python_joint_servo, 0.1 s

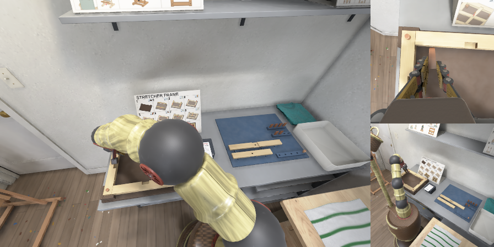R joints -55 20 23 86 -21 38 56, 470 528 911, 33 8 -94, 24 -97 0, 19. Torso joints 121. Base. Camera 54 198 1610, 66 -1 -75, -1 -100 0
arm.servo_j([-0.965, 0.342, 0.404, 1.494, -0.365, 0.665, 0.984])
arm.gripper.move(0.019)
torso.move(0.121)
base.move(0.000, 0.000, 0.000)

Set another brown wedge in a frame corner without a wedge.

arm.servo_j([-0.991, 0.387, 0.429, 1.470, -0.426, 0.603, 1.009])
arm.gripper.move(0.000)
